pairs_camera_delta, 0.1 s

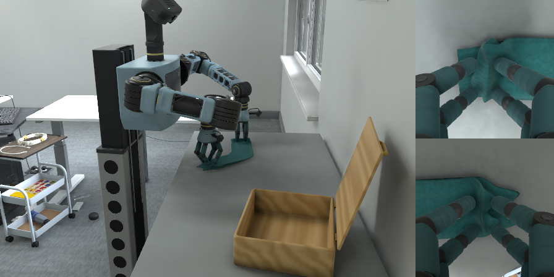R 4 85 1627, 1 95 32, -83 19 -53, 16, tips 19 -17 131, 19 15 131, -19 15 131, -19 -15 131. L 153 -6 1889, 2 94 33, 2 33 -95, 16, tips 19 18 130, 19 -15 130, -19 -15 130, -19 15 130. Base. Camera 639, -1 -95 -32

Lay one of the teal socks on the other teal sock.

R: position x=+9 y=-33 z=-29 grip=+20 thumb thumb_x=+0 thumb_y=-8 thumb_z=+0 index index_x=+0 index_y=+11 index_z=+1 middle middle_x=+0 middle_y=+12 middle_z=+0 ring ring_x=+0 ring_y=-11 ring_z=+0 | L: position x=-2 y=-30 z=-13 rotation rx=+0.0 ry=+0.0 rz=+0.1 grip=+20 thumb thumb_x=+0 thumb_y=+8 thumb_z=+0 index index_x=+0 index_y=-10 index_z=+0 middle middle_x=+0 middle_y=-10 middle_z=+1 ring ring_x=+0 ring_y=+10 ring_z=+1 | base forward=+0 left=+0 turn_left=+0.0
